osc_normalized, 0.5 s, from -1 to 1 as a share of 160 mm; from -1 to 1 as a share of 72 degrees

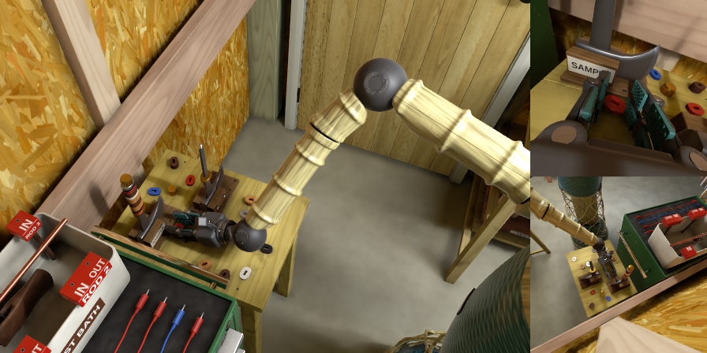R 886 180 31, 87 31 -37, 34 -94 0, 35. Camera 285 525 1215, 36 -43 -82, -76 -65 0

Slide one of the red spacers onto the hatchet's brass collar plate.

[0.002, -0.010, 0.122, 0.000, 0.000, 0.000, 0.47]
